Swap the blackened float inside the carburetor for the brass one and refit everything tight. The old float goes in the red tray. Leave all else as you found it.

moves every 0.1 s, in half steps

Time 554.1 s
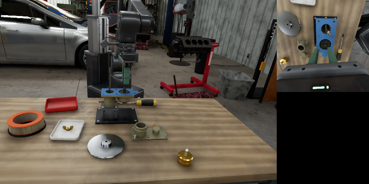C522 R493566438500600500476500597029e487466522

R493492514500518500500
hold
hold
hold
hold
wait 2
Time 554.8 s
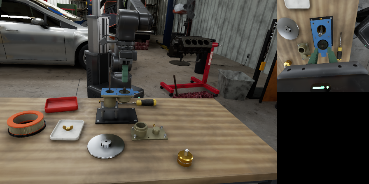C522 R492565441501600500487500599029e486465524

R501500502
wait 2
R500500500
hold
R501514502
R501538502499500503500
R501554502
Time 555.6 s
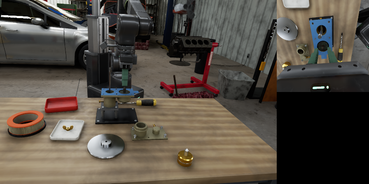C522 R492569440500600500487500599029e487466522

R501552502
R501536502
R501516502
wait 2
R501498502500500500470
hold
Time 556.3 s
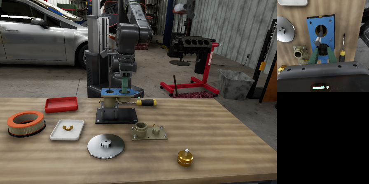C522 R492577441500600500487500599029e488467518

hold
hold
hold
hold
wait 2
R501478502
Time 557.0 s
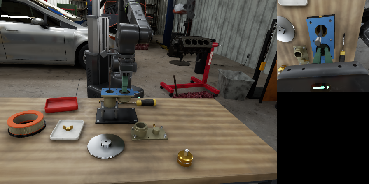C522 R492576441499600500487500599010e488467518

R501454502
R499438503
R499432503
R498414501
R495396503
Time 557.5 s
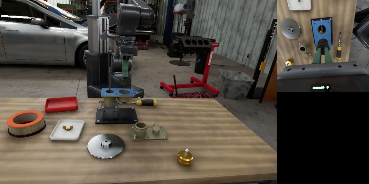C522 R492557440500600499487500599010e486465526

R478388506
R460396510
R432426515
R409462518
R392498520
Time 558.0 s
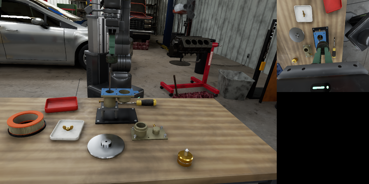C522 R475538444500600499487501599010e482464535

R385526523
R383544524
R385552523
R386554521
R387556522
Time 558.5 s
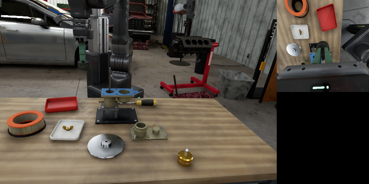C522 R444550450500600500487500599010e479464532

R393564522
R401576520
R415590516
R430602515
R452610511
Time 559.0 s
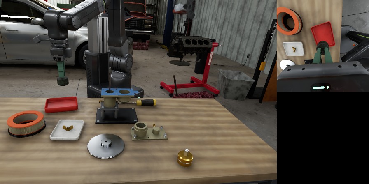C522 R421572454500600500487500599010e470466520

R472610507
R488588503
R497560504
R502530504
hold
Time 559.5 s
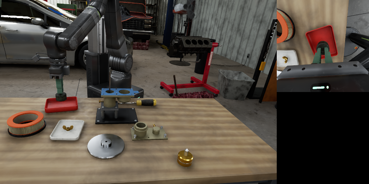C522 R418589455500600500487500599010e464470509

hold
hold
R503518501
R503536501
R503540501
R501532502500500500519
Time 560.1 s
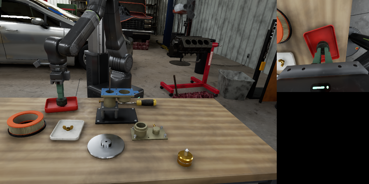C522 R419596455500600500487500599010e462472506

R501518502
hold
hold
hold
hold
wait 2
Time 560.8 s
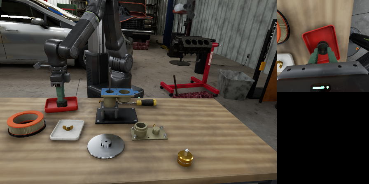C522 R419598455500600500487500599029e461473504

R503472501
R504442500
R511410495
R524396486
R548402471
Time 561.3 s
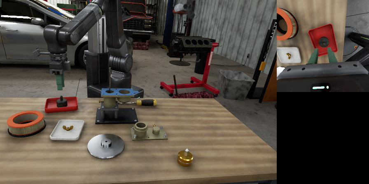C522 R421581453499600500487500599029e467468514

R573420457
R591448444
R601472437
R605490433
R608498434499500498500
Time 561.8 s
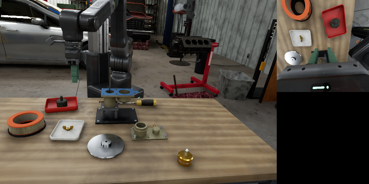C522 R444568438499600500487500599029e475467515

R608502434
R608502434
R608502434
R608502434
R608502434
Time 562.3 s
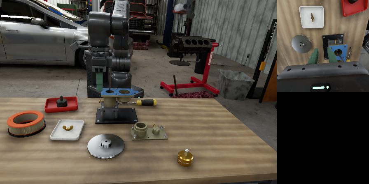C522 R473568420499600500487500599029e483471504

R608502434
R606502434
R606502434
R606500434
R606500434
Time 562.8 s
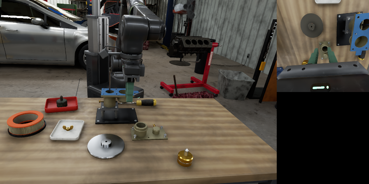C522 R501568402499600500487500599029e495479489

R606500434
R604500435
R604500435
R604502435
R601512437
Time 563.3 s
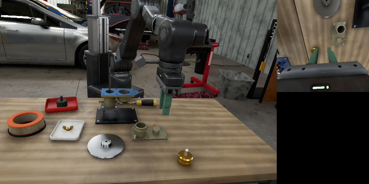C522 R529569383500600500487500599029e510495473

R593528443
R571554458
R546574472
R523568487
R507550497
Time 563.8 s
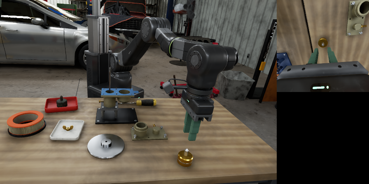C522 R546583372500600500487500599029e521514461

R499524503
R499508503
R499498503
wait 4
R499496503
hold
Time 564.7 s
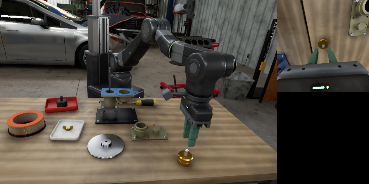C522 R546587372500600500487500599029e521515461

hold
hold
R500524504
R501550506
R501558506
R500546504
